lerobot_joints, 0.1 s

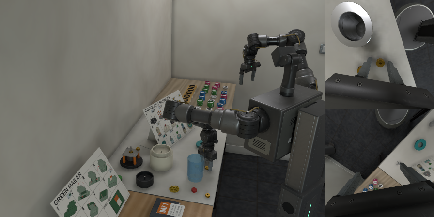R joints 140 33 -131 97 -76 39 144, 518 -326 381, 0 0 -100, 0 100 0, 110. L joints 88 23 -122 128 -63 -20 -82, 357 185 15, 0 0 -100, -100 3 0, 44. Torso joints 745. Base. Camera -686 1350 1092, 71 -57 -42, -63 -78 0
{"right_j1.pos": 140.4, "right_j2.pos": 32.6, "right_j3.pos": -131.1, "right_j4.pos": 96.8, "right_j5.pos": -76.4, "right_j6.pos": 39.3, "right_j7.pos": 143.6, "right_grip.pos": 100, "left_j1.pos": 88.5, "left_j2.pos": 23.2, "left_j3.pos": -122.4, "left_j4.pos": 127.6, "left_j5.pos": -63.3, "left_j6.pos": -20.5, "left_j7.pos": -82.0, "left_grip.pos": 40, "t1.pos": 744.6, "forward.pos": 0.0, "left.pos": 0.0, "turn_left.pos": 0.0}

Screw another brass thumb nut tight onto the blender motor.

{"right_j1.pos": 140.4, "right_j2.pos": 32.6, "right_j3.pos": -131.1, "right_j4.pos": 96.8, "right_j5.pos": -76.4, "right_j6.pos": 39.3, "right_j7.pos": 143.6, "right_grip.pos": 100, "left_j1.pos": 88.5, "left_j2.pos": 23.3, "left_j3.pos": -122.4, "left_j4.pos": 127.6, "left_j5.pos": -63.3, "left_j6.pos": -20.5, "left_j7.pos": -82.5, "left_grip.pos": 40, "t1.pos": 744.6, "forward.pos": 0.2, "left.pos": 0.0, "turn_left.pos": 0.0}
